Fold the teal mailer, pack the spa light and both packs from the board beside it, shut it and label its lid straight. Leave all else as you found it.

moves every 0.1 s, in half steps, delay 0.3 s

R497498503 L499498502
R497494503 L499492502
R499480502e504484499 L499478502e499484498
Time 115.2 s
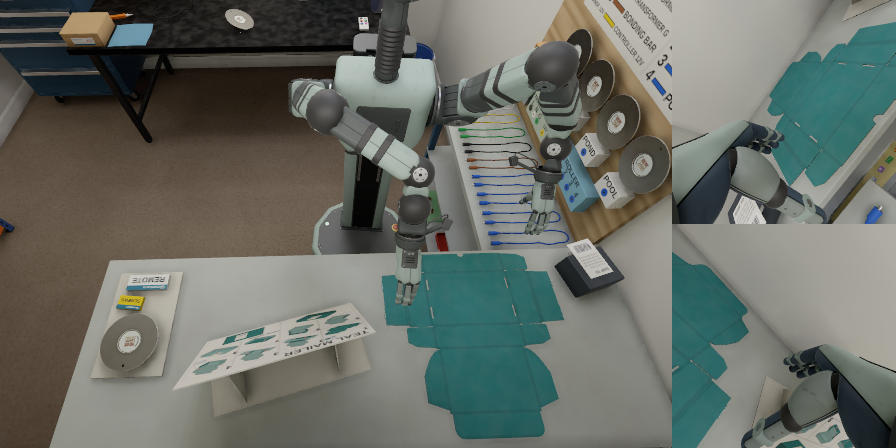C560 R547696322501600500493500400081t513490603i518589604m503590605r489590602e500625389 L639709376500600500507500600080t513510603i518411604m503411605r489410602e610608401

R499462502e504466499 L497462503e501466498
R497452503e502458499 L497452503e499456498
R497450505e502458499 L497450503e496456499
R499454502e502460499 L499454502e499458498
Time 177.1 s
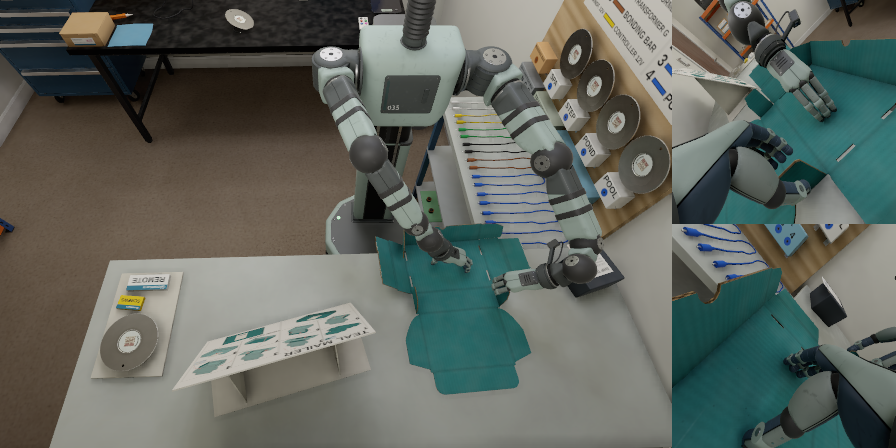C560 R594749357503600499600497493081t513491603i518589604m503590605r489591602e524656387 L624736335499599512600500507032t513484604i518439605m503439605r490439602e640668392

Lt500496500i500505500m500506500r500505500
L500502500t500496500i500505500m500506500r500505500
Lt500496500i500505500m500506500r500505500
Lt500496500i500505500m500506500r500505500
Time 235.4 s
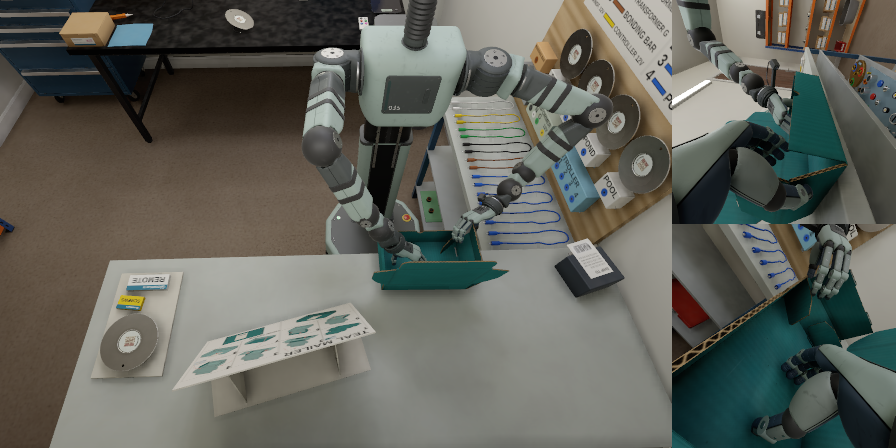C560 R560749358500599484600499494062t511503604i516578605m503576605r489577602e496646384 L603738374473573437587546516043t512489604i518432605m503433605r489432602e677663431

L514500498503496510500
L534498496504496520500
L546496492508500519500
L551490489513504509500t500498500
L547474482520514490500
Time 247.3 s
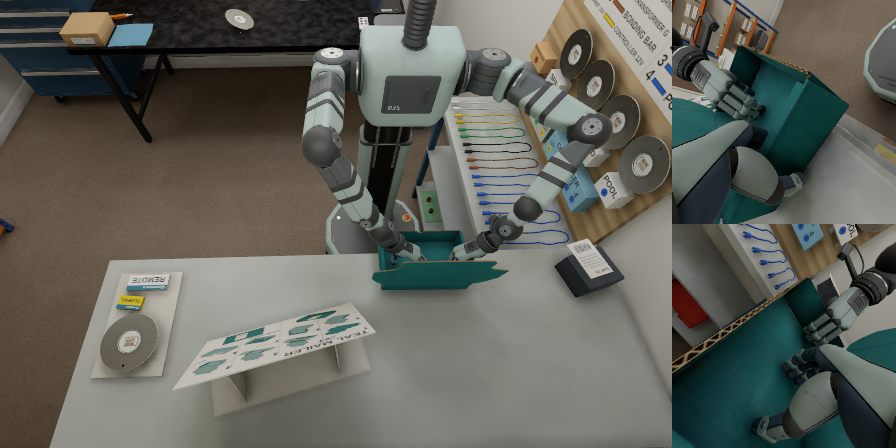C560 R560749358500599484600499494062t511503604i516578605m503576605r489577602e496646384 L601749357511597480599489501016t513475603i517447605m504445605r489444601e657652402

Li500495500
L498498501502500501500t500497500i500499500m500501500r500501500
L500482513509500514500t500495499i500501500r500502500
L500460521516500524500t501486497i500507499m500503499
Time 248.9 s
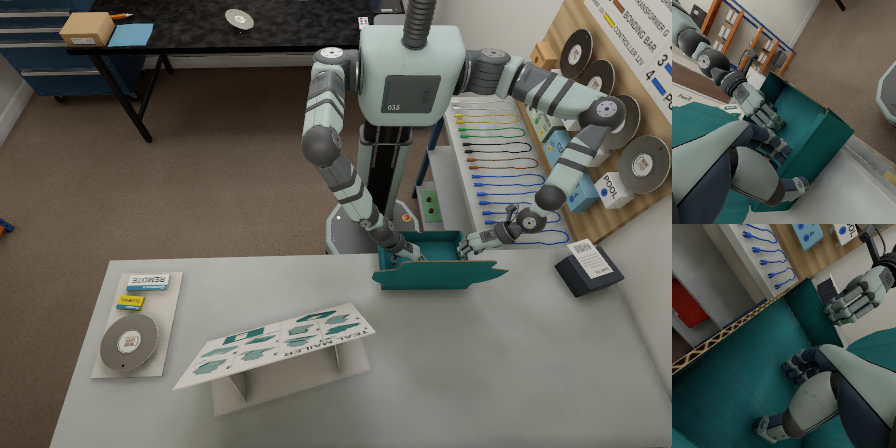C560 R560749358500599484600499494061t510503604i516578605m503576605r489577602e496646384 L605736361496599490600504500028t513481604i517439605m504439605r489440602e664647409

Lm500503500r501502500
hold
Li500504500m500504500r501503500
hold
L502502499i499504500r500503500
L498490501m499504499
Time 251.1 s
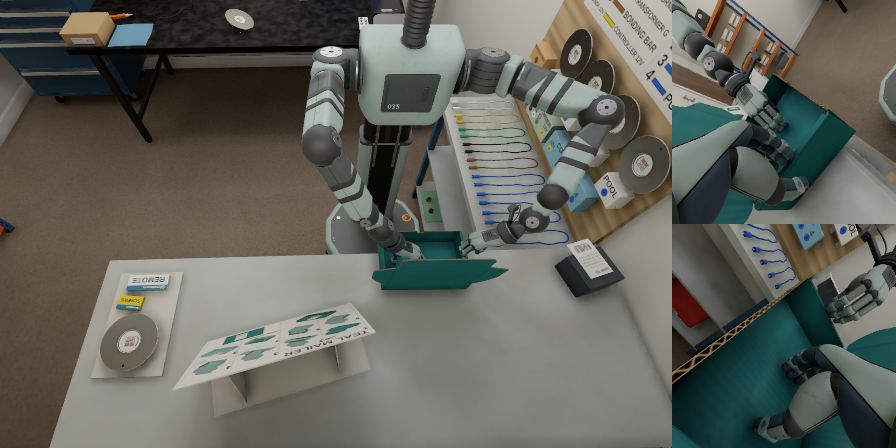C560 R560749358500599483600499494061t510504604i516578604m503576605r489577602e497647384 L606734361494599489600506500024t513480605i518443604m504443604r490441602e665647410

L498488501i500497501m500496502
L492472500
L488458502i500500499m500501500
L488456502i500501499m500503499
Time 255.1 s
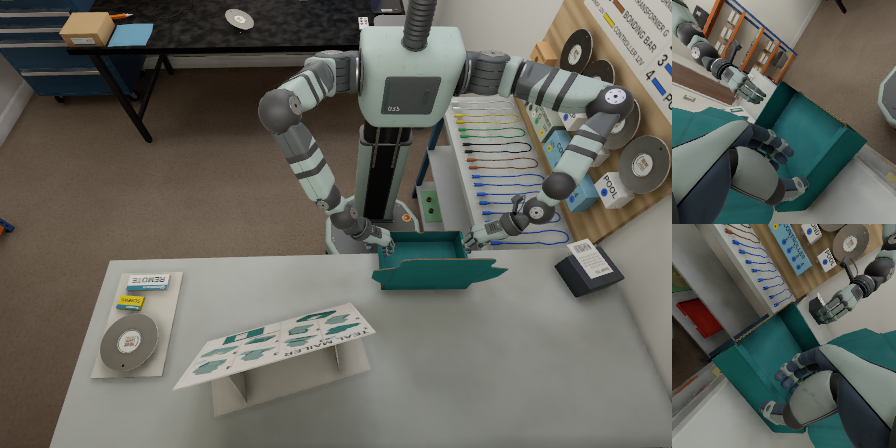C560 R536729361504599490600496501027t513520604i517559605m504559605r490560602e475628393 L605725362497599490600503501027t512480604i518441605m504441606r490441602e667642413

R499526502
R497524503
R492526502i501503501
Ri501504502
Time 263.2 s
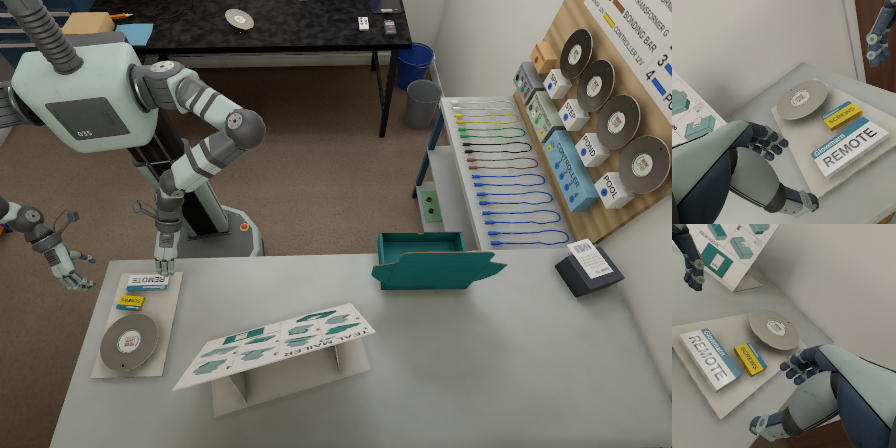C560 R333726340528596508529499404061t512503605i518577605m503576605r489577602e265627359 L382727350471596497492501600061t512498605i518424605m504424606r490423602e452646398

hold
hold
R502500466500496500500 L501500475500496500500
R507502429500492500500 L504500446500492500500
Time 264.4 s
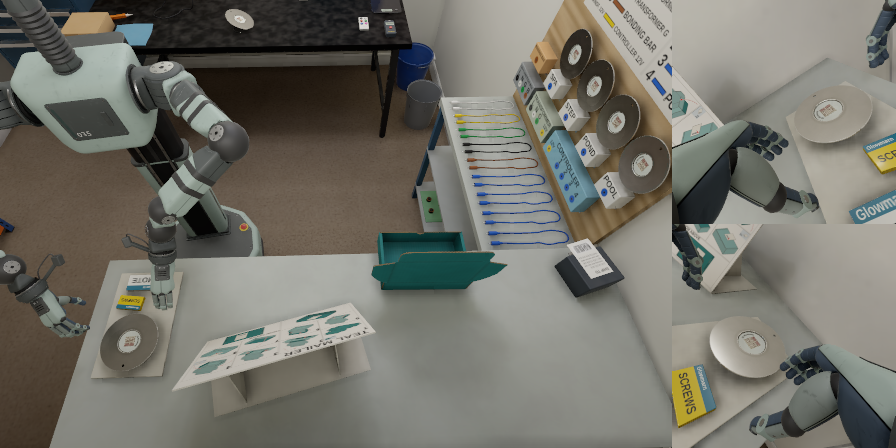C560 R337728310527596512540500408061t512503605i518577605m503576605r489577602e273634355 L385729326471596494480501598061t512498605i518424605m504424606r490423602e442647388

R508504458498496499500 L505506467
R501498489
hold
R497496505498500501500
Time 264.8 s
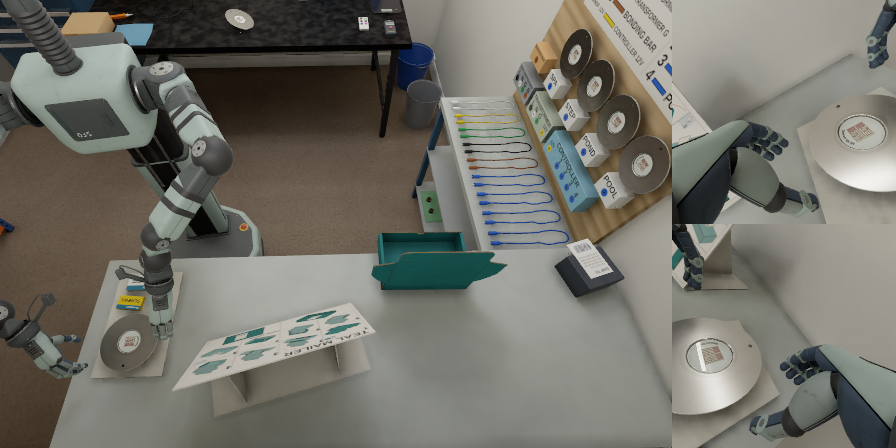C560 R341732285526595515549500413061t512503605i518577605m503576605r489577602e285647351 L387733306472596491470501596061t512498605i518424605m504424606r490423602e433651381

hold
hold
R501500502 L500502500
R501498502
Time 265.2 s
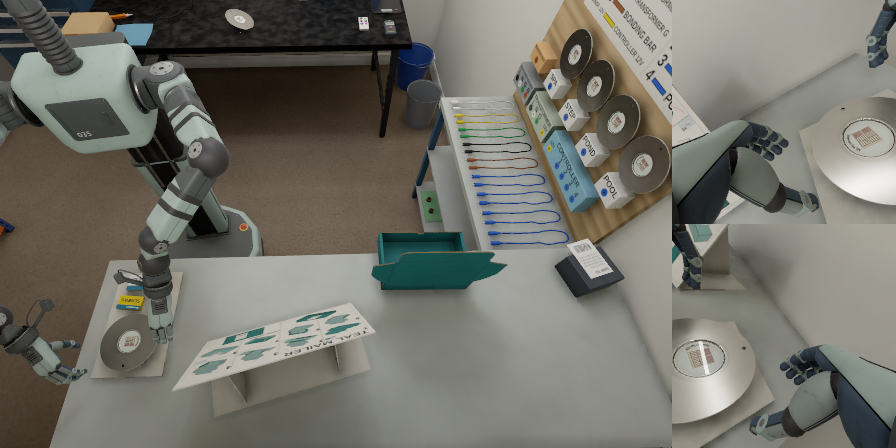C560 R341732284526596514550499413061t512503605i518577605m503576605r489577602e286648351 L387732305472596490470501595061t512498605i518424605m504424606r490423602e432651381

hold
L501498504
R501498504
hold
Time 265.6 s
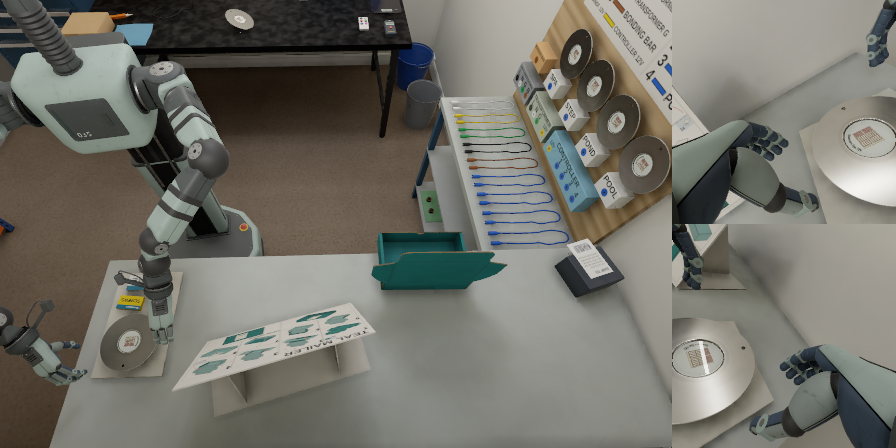C560 R341732283526596514550499413061t512503605i518577605m503576605r489577602e286648351 L387733305472596490470501595061t512498605i518424605m504424606r490423602e432652381

R503508503 L496508499
R507526504 L491526499
R512538505 L487540498
R514542504 L487544498
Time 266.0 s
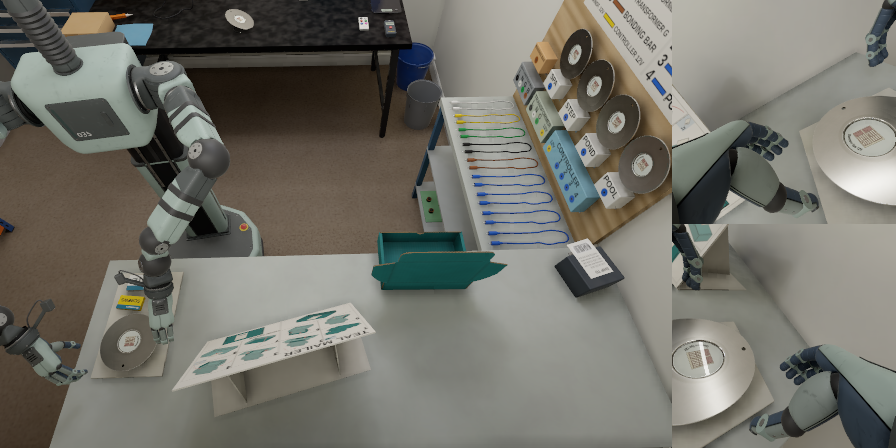C560 R342732283526596514550499413061t512503605i518577605m503576605r489577602e286648351 L387733305472596490470501595061t512498605i518424605m504424606r490423602e432652381

R512538507 L487536498
R509528510 L491528499
R509516510 L487516500
R512504511 L484506501
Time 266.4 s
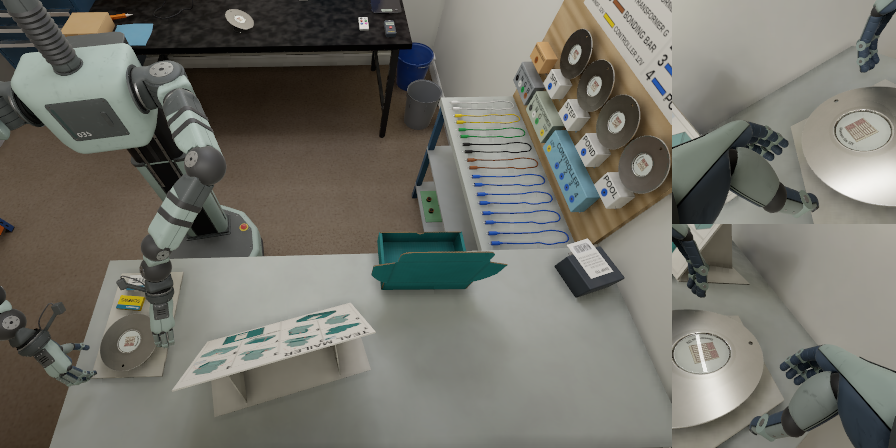C560 R344740284526596514550499413061t512503605i518577605m503576605r489577602e290655351 L385741304472596490470501595061t512498605i518424605m504424606r490423602e429656379

R515498514 L482498497
R515496516 L480496498
R515498514 L480498498
R514496512 L480496498
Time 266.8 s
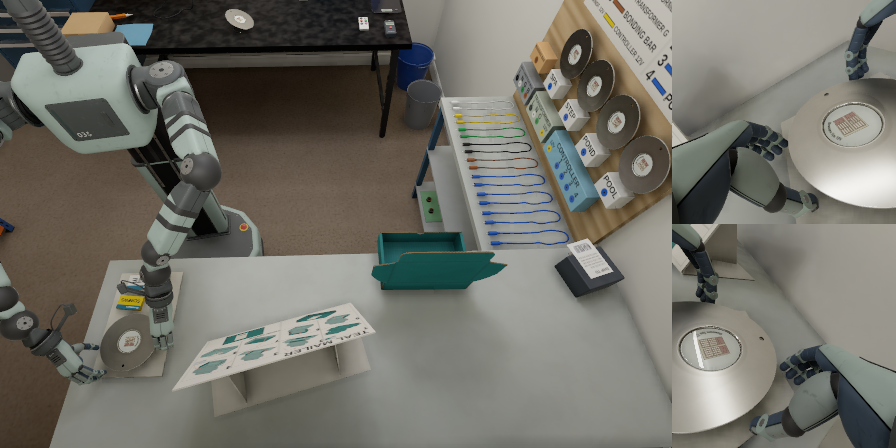C560 R347744285526596514550499413061t512503605i518577605m503576605r489577602e292658351 L382745303472596490470501595061t512498605i518424605m504424606r490423602e425659377

R512496511t502500500i500499501 L481496500t502499500
Ri501498501 Lt504499500
R509496510t506502501 Lt505496501i502503501m500501500r500502500
Ri502496501 L488494502t505491501i502506501m500502500r500505500
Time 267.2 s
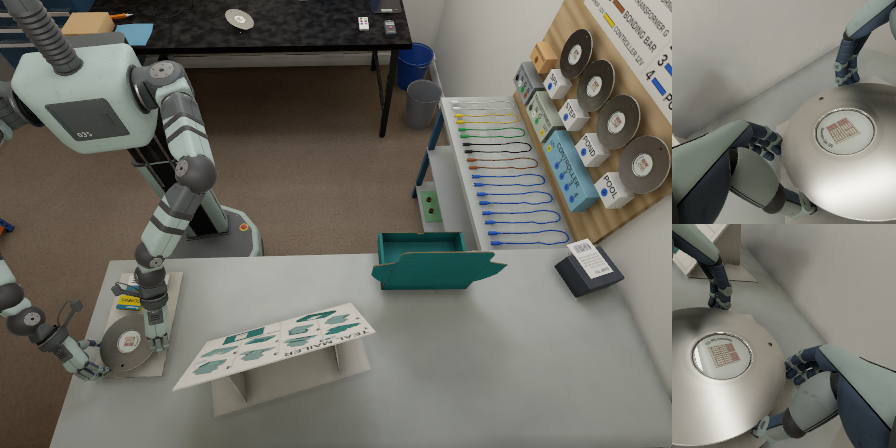C560 R349744287525596514549499413063t509501604i517578605m503576605r489577602e292657351 L379745302473596490469501595063t509499604i516422605m504424606r490423602e423660376

Rt508504501 Lt505487501i502508501m500503499
R509486510t507504501i502498501r500499500 L488484502e498504501
R509468510t505510501i502495501m500498500r500496500 L488466502t505491501i502506501
R510454512t505518501i501491501m500495500r500495500 L489454505t506495501i502504500m500499500
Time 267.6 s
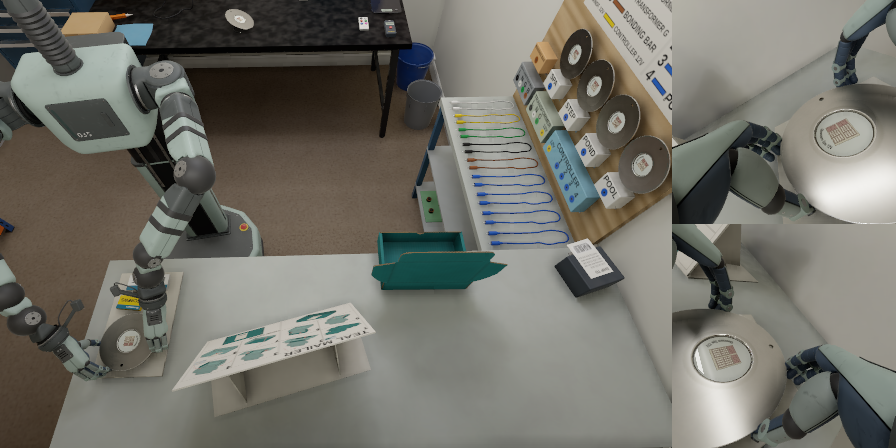C560 R349744287525596514549499413065t508499604i516578605m503576605r489577602e293657351 L379745302473596490469501595062t508498604i516422605m504425606r490426602e422660376

R508452520t505526499i501486500m500493499 L487450512499502502500t506498500i502503500
R503456545501504498500i501487500e475454501 L485452532499506502500t506500501i502501500
R497460580501508498500t508515499r500498500e456440507 L480458565499510502500t507501500m500498500
R493464607499510498500t509506500i501493499m500495500r500495500e451440511 L479464588499512502500t508501501i501500500
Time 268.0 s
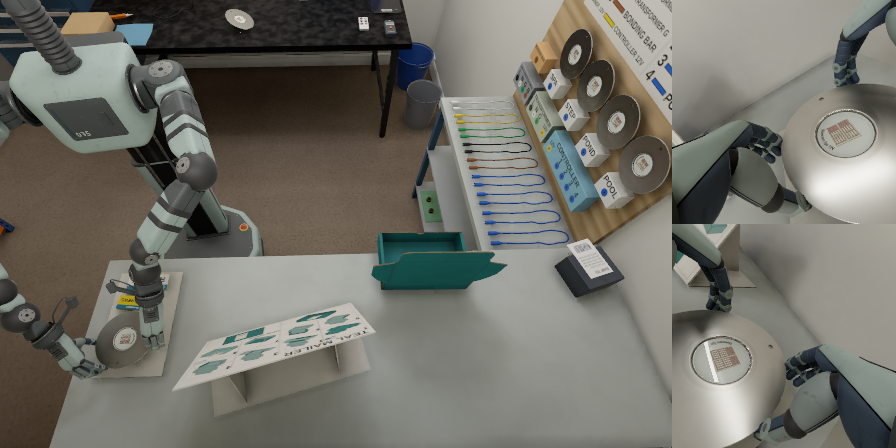C560 R349738288525596513549499413059t506504604i516577606m503573605r490573602e291652351 L379740303473596490469501595057t506494604i516424605m504426605r490428602e424658377

R495466619499512498500t508503500i501494499m500494500r500491500 L477466597501512502500
R494470617501512498500t508492502i501504500m500506501r500506500 L479470596500512500500i501500500
R493474615502512499500t508491501i501507500r500509500 L479474594501514502500t509495501i501502500
R492478611502512499500t509495501i501502500m500506500r500507500 L480478592501512502500t509489502i501504501m500502501
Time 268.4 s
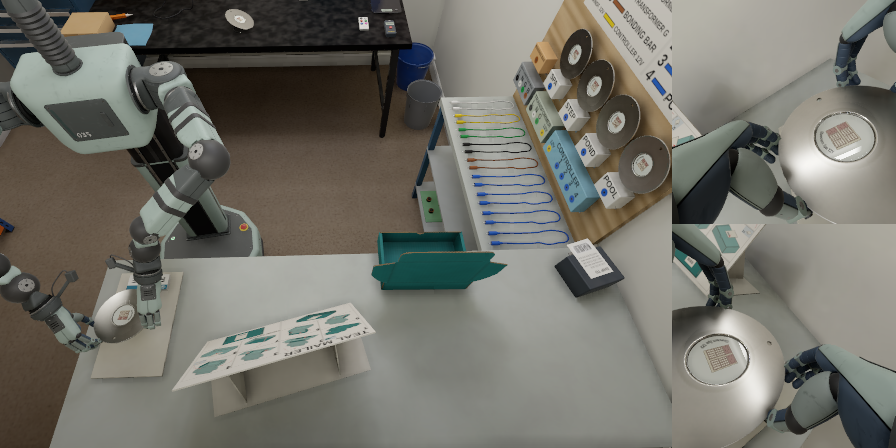C560 R347732301526596512544499410039t504517603i516568606m503569604r490570602e282639352 L377733315472596492475501597062t504499603i516423605m504425605r490428602e432652381

R493478607501512498500t510505501i501494500m500492500r500487500 L481478589501512502500t509486501i501506500m500503500e522488516
R493480599501510498500 L483480582501510502500t509489502i501505501m500502500e519496515
R496482583500508500500t510507501m500493500 L483482568501508502500t509492501i501504500r500502500
R499486559502508499500i500496500r500496499 L486486548501506502500t510494501i501503500m500501500r500503500
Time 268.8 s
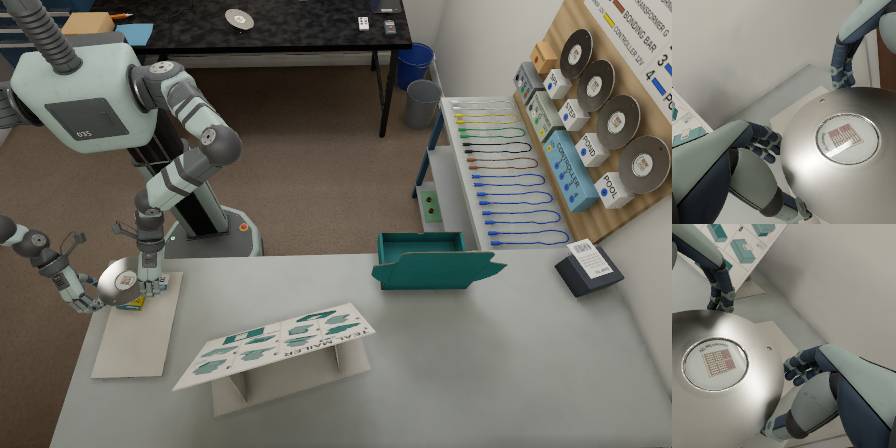C560 R343727328527596509534499406053t503507603i517572605m503573605r489574602e275630356 L374728338472596495486501599061t503498603i517424605m504425605r490428602e440647386

R505492530501504498500 L490490522t510496501
Rt510505501 Lt510497501i501502500
L492496500t510498501i501501500
Lm500499500
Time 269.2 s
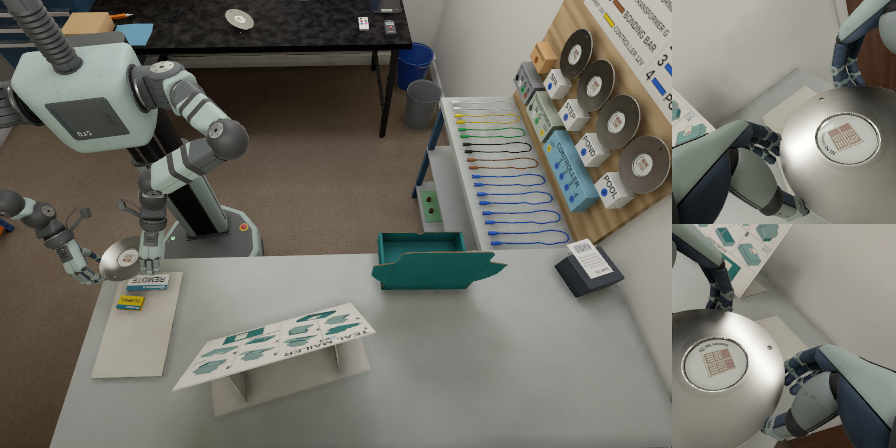C560 R341725342527596508529499404045t503509604i517569606m503564605r489560603e276625357 L372726350471596497492501600057t503496603i517425605m504426605r490429602e443646389

Ri501498500 Lt510498501 B500501500
B500504500
Li501500500 B500509499
B500514498
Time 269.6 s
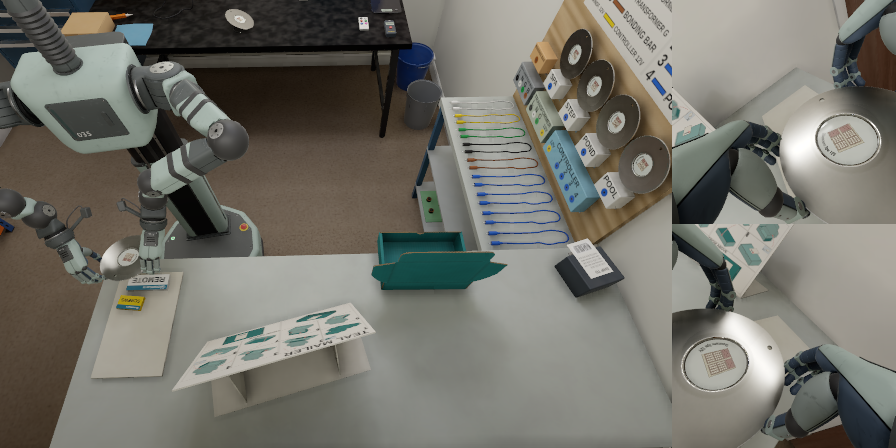C560 R341725343528596508529499404045t503509604i517568606m503564605r489560602e276625357 L372726351471596497492501600059t503498603i517425605m504427605r490431602e443646389

B501519498
R512494505 B501524498
B501528497
B501533496
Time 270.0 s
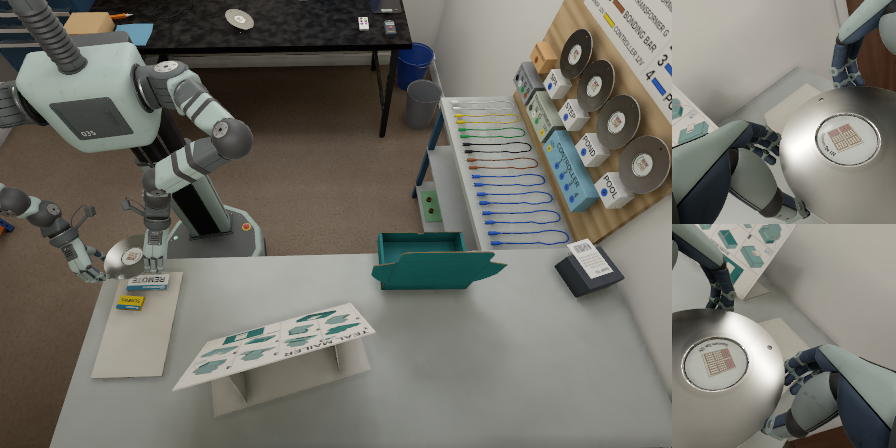C560 R345725344528596508529499404045t503509604i517569606m503564605r489560602e279625358 L376726352472596497493501600059t503498603i517425605m504426605r490431602e447646390

B501537496
B501541495
B501545495
B502549495
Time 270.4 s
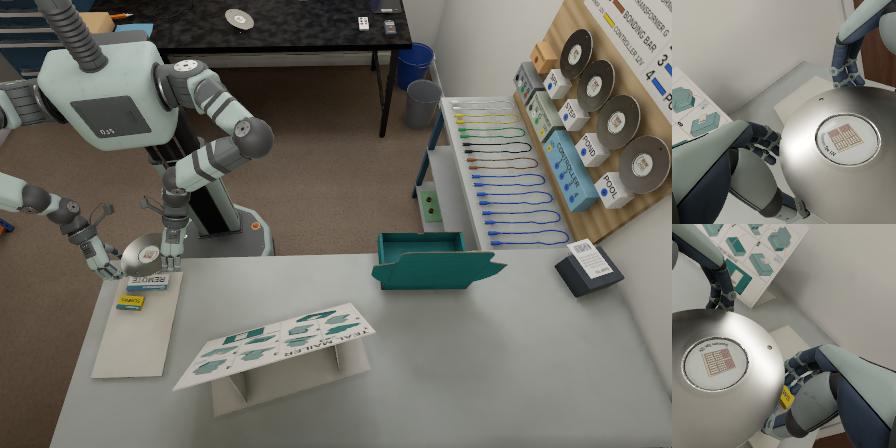C560 R357725345528596507528499404045t503509604i517569606m503564605r489560602e290625360 L388726353471596498494501600059t503498603i517425605m504426605r490431602e458646391

B502552494
B502556494
B502558494
B502561493
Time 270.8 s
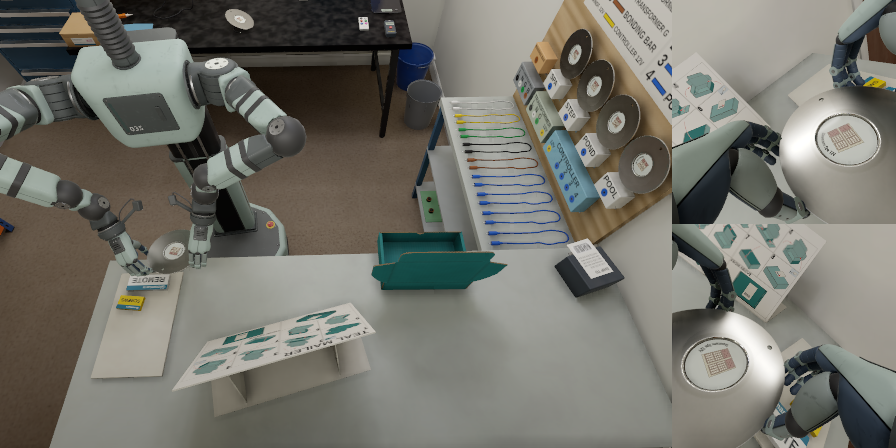C560 R376725348528596507526499404045t503509604i517569606m503564605r489560602e308625364 L407726355471596498495501600059t503498603i517425605m504426605r490431602e477646392

B502563493
B502565493
B502566493
B502568492
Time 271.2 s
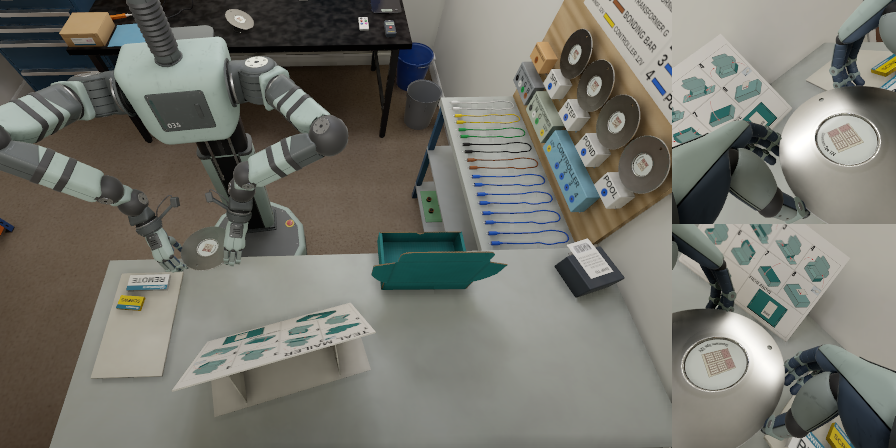C560 R399725351528596506524499403045t503509604i517569606m503564605r489560602e332625368 L431726358471596499497501600059t503498603i517425605m504426605r490431602e501646393

B502568492
B502570492
B502570492
B503570492
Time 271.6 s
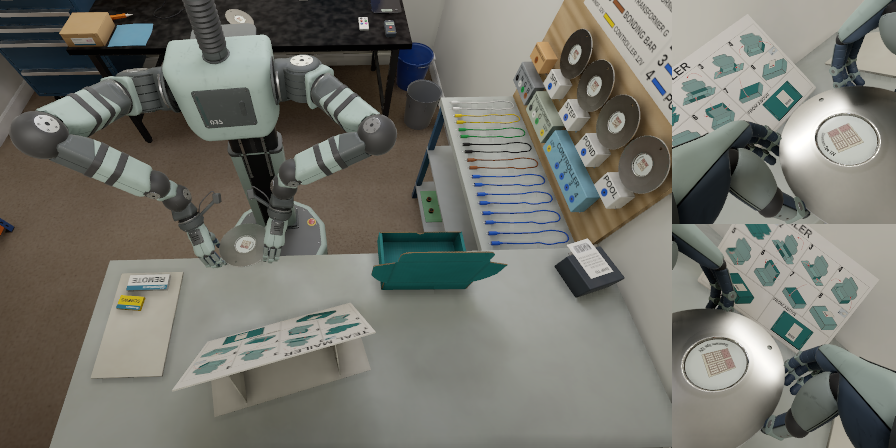C560 R423725354528596506523499403045t503509604i517569606m503564605r489560602e359625373 L455726360471596499499501600059t503498603i517425605m504426605r490431602e528646393

B503568493
B502567493
B502567493
B502565493
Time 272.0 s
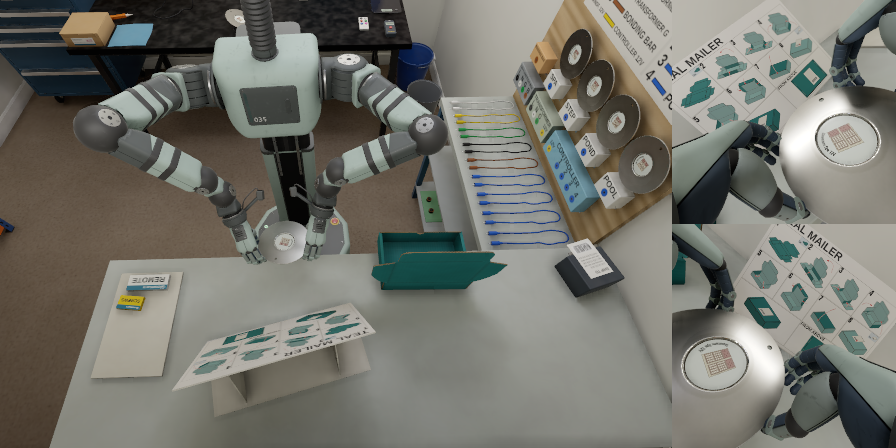C560 R455725357528596505520499402045t503509604i517569606m503564605r489560602e387625377 L487726362471596500502501600059t503498603i517425605m504426605r490431602e557646393

B502563493
B502561493
B502558493
B502555494
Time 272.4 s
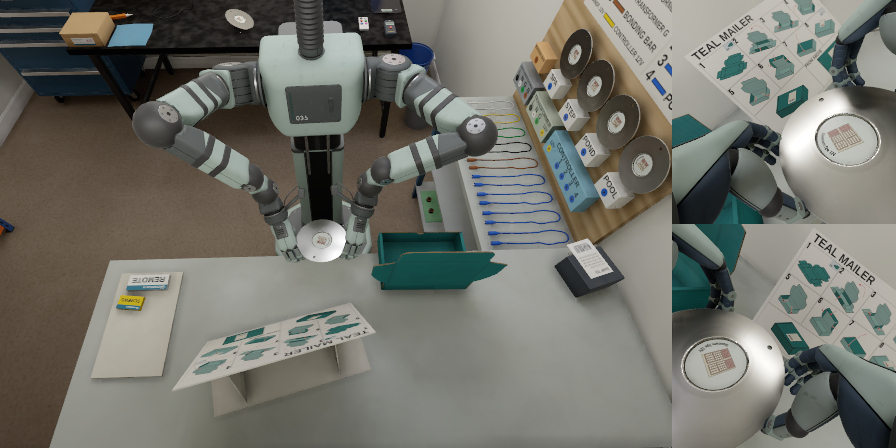C560 R482725358528596504518499402045t503509604i517569606m503564605r489560602e415625380 L513726363471596501504501600059t503498603i517425605m504426605r490431602e585646393

B502552494
B501548495
B501545495
B501541495
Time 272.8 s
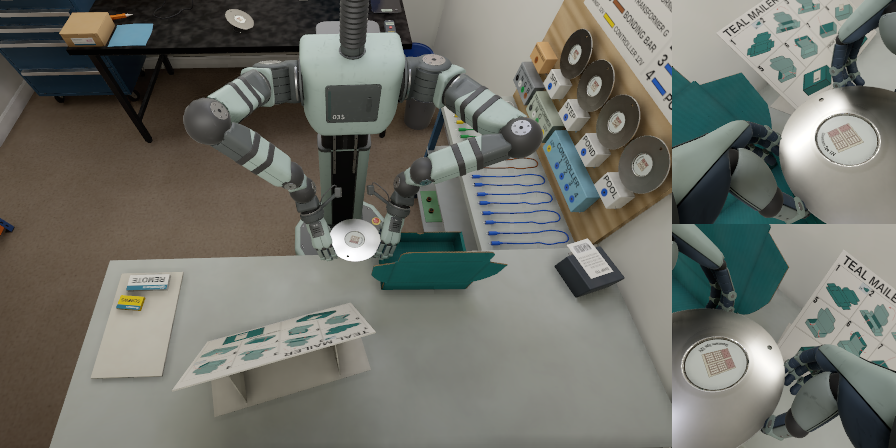C560 R505725359528596504516499401045t503509604i517569606m503564605r489560602e439625382 L537726363471596501506501600059t503498603i517425605m504426605r490431602e609646391

B501537496
B501532497
B501528497
B501524497
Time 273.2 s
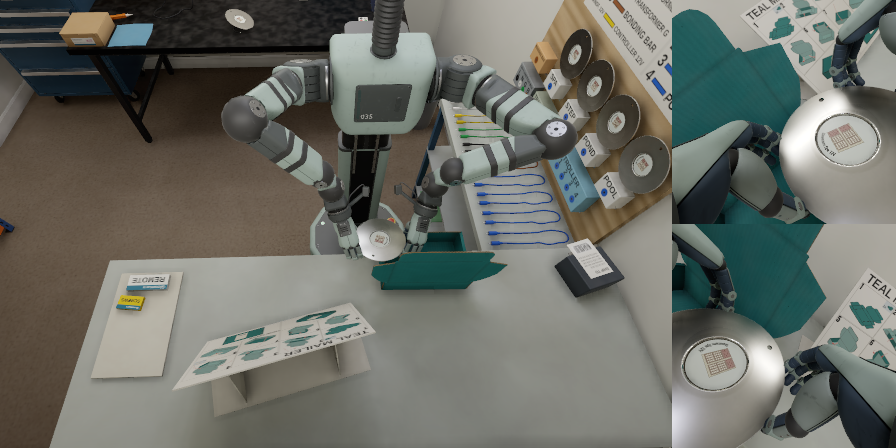C560 R523725360528596503514499401045t503509604i517569606m503564605r489560602e458625384 L555726363471596502508501600059t503498603i517425605m504426605r490431602e628646390

B501519498
B500514498
B500509499
hold
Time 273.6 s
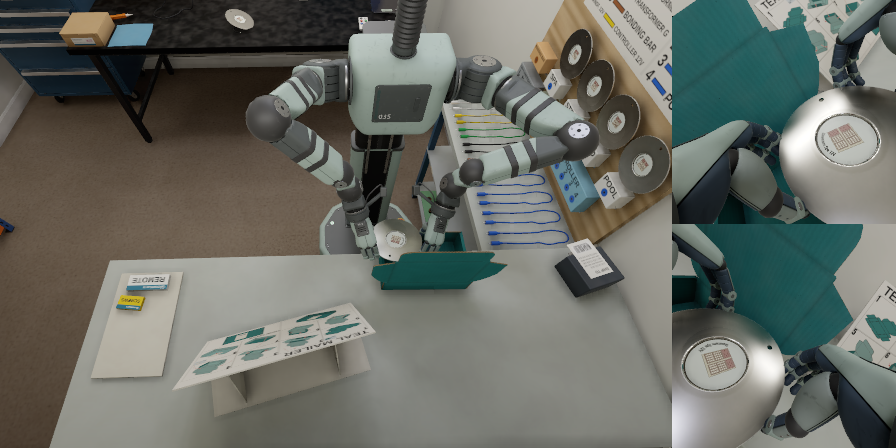C560 R533725360528596503513499401045t503509604i517569606m503564605r489560602e470625384 L565726363471596502508501600059t503498603i517425605m504426605r490431602e640646389

hold
hold
hold
hold
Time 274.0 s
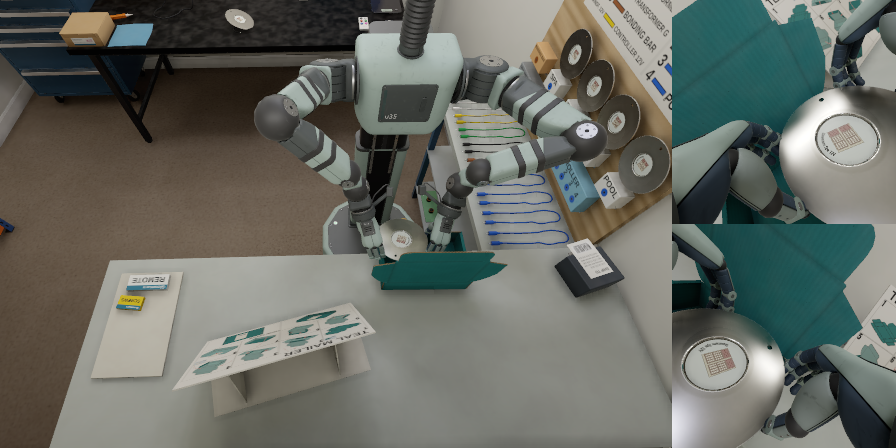C560 R536725360528596503513499401045t503509604i517569606m503564605r489560602e474625385 L569726363471596502509501600059t503498603i517425605m504426605r490431602e644646389

hold
R541496496499502498500 L526498496498500501500
R570500491 L557502489
R592504486498502499500 L579504484499500502500
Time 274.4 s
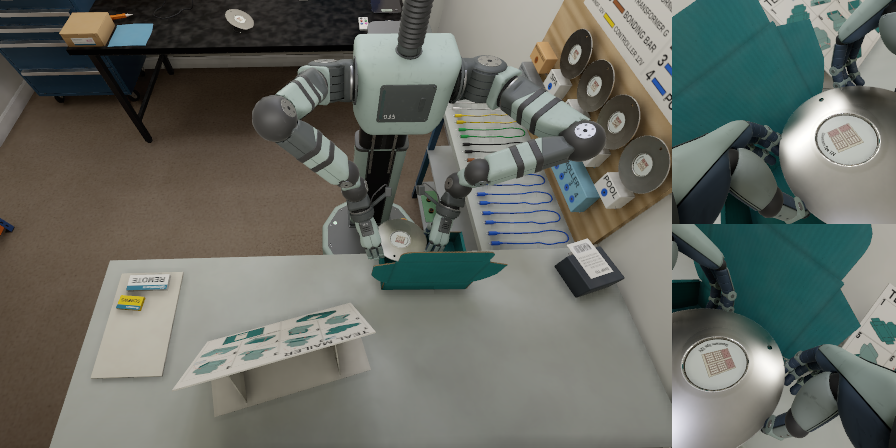C560 R536725360528596503513499401045t503509604i517569606m503564605r489560602e474625385 L568726363471596502509501600059t503498603i517425605m504426605r490431602e644646389

R595506483498504499500 L582508481497502503500
R568510481496504499500 L554512479
R534518481495502497500 L521518479494500502500
R509526483495502497500 L497524482494500500500
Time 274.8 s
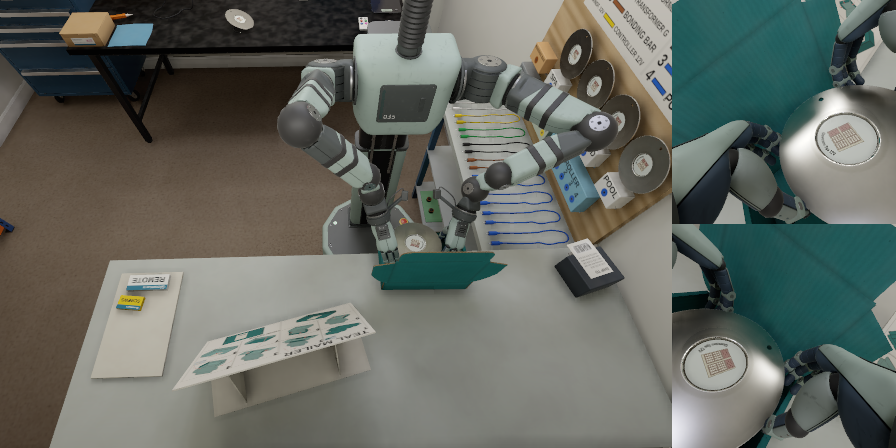C560 R549726357528596502512498401045t503509604i517569606m503564605r489560602e487626381 L581727359471596501510502600059t503498603i518425605m504426605r490431602e656648398

R502532487495502497500 L488532489496500499500e494534495
R505532494 L490532495e496530493
R509532501 L496532499
R509532501499500498500 L494532502
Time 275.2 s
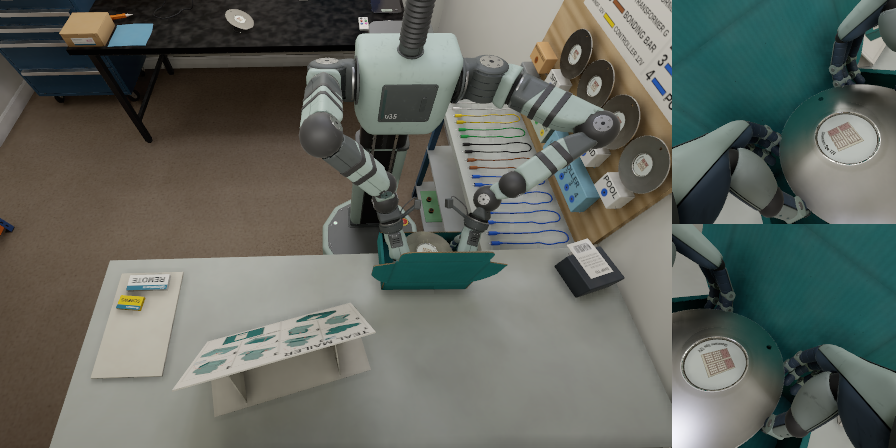C560 R555732353528596498511495401045t503509604i518569606m503564605r489560602e496631378 L587733355472596498511505599059t503498603i518425605m504426605r490431602e662652404

R508534500501500498500 L492532500
R506526492 L491524490502498501500
R504514480503500497500 L489514478
R505504461e493514498 L490502461502500501500
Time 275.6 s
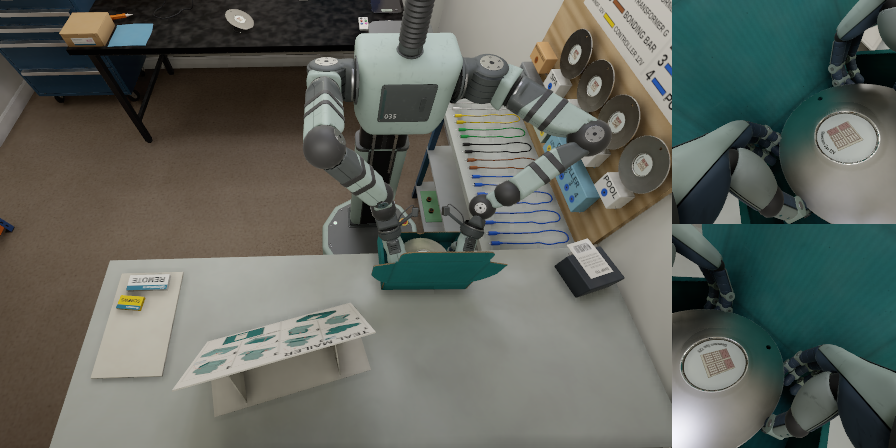C560 R555740352528596498511494401045t503509604i518569606m503564605r489560602e498638377 L588741354471596497510506599059t504498603i518424605m504426605r490431602e661658403

R505500448503502497500 L492496448
R507500456 L492496454502498501500
R506502471504500499500 L491500471503498503500
R507506488506500498500 L492506488505500503500
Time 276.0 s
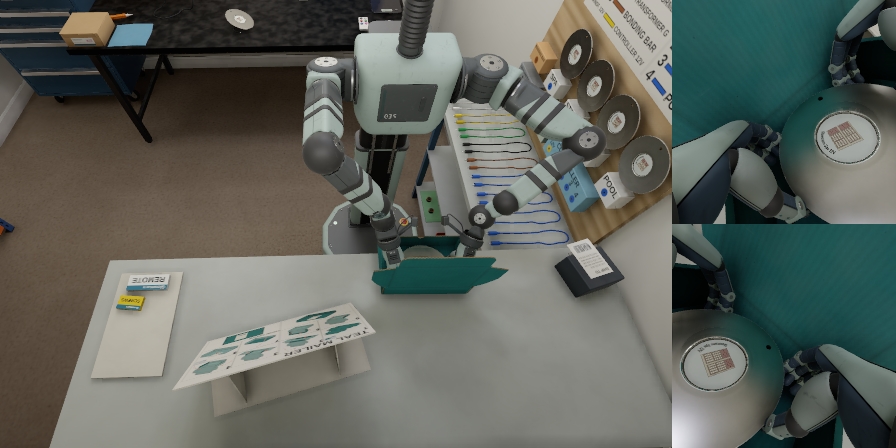C560 R555744347528596499512496401045t503509604i518568606m503564605r489560602e498642376 L587745349471596499510504599059t504498603i518425605m504426605r490431602e658659400

R506510498506502498500 L491510497504500501500t508498501
R507506502 L492506500
R507502502
hold
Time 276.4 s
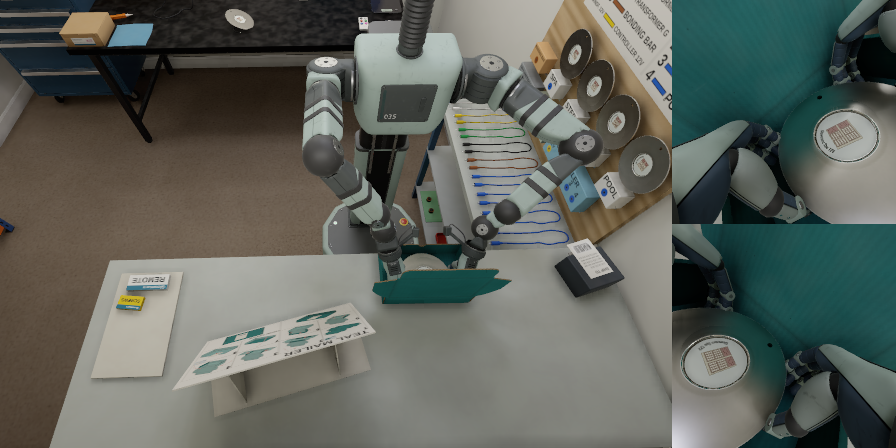C560 R555745340528596503511500401043t504510604i518567606m503564605r489560602e498643376 L588746342471596503511501599059t504498603i518424605m504427605r490431602e654659397

hold
hold
R500498506499500498500t508502501 L495498506
R495500510t508497502i500505501m500506501r500507502 L500500508t508502502i500497501m500496501r500495501
R491500513498502499500t506486501i500513501m500517501r500518502 L504502511t507508501i500491501m500489501r500489500
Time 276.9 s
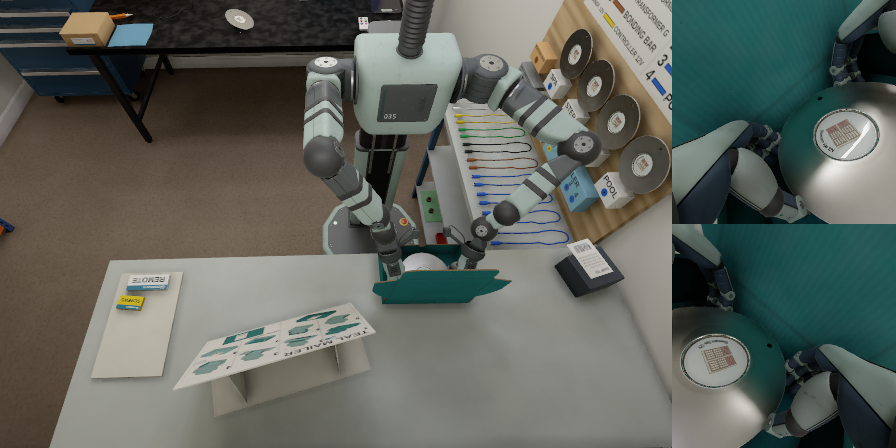C560 R555746340528596504511501401043t504511604i518567606m503564605r489560602e498644375 L587747342471596503510500599059t505498603i518424605m504427605r490431602e654659396

R490500514t504480499i500520499m500523500r500522501 L506502513498498501500t505512500i500490500m500485500r500481500
R490500509t504481497i500515498m500520499r500522499 L507500508t504511498i500493499r500484499
R491500505498500501500i500510498r500515498 L506500505i500495498
Rt502495499 L502498501
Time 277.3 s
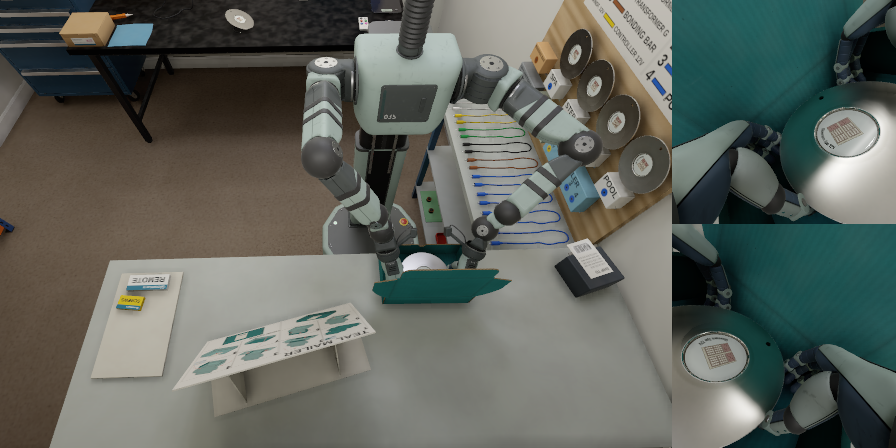C560 R554747341529596503511500401051t509507605i518572607m503570606r489567604e497644375 L588748343470595503510500599066t509500605i518420606m504422606r490426603e655660397

R496500499
L501498502t501500501
R496496501 L501496502
R496482501t500501500 L501482502
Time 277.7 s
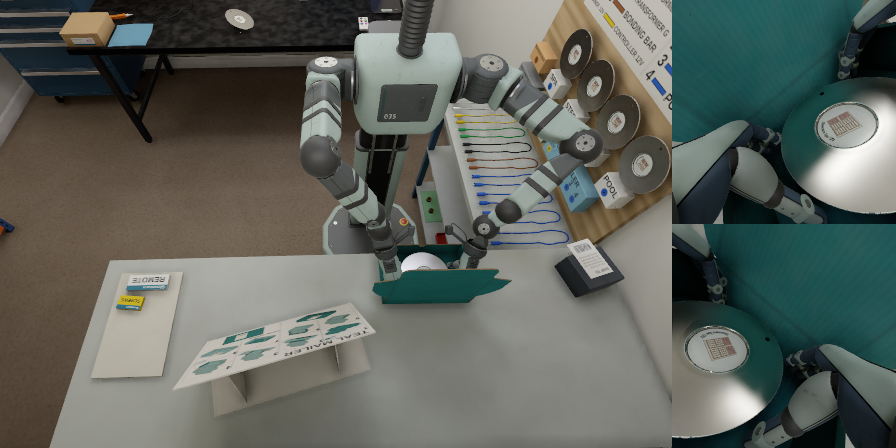C560 R553747342529596502511499401081t513489603i518589604m503590605r489589603e496644376 L590748344470595502510501600080t513511603i518415605m504411605r490411602e656660398

R496466501 L501466502t499499500
R495448504 L499446504
R494434508 L502434508e519470515
R491428513 L506430513
